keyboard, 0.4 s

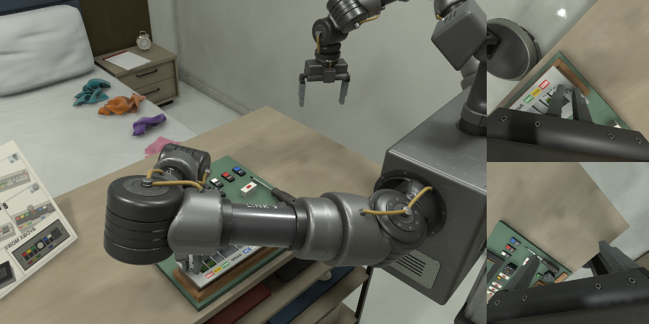R 231 597 1134, 0 100 0, 99 0 12, 110. L -116 771 659, 0 100 0, -97 0 25, 17. Base. Camera 848, 0 59 81, 100 0 0

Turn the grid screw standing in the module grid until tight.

L> q47
